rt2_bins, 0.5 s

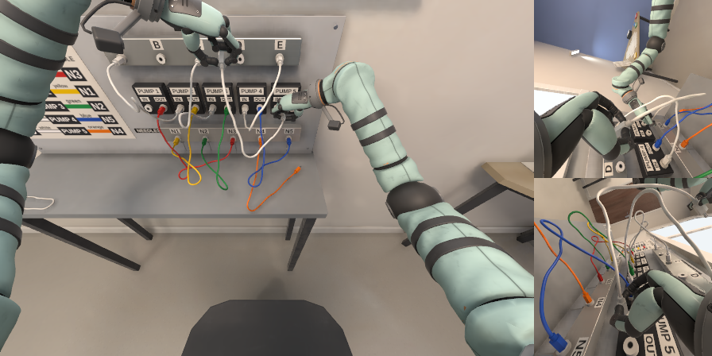R 617 -45 1072, 47 23 -85, -1 97 26, 3, tips 15 27 90, 15 49 92, 6 37 53. L 514 80 1247, 47 -15 -87, -1 99 -17, 4, tips 13 -27 90, 15 -49 93, 6 -38 53. Base. Head 0 43. Camera 141 0 1366, 64 0 -77, 0 -100 0

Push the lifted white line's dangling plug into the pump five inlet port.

0 132 137 128 128 128 128 255 128 128 128 128 128 128 128 128 128 128 128 128 128 128 126 255 128 128 128 128 128 128 128 128 128 128 128 128 128 128
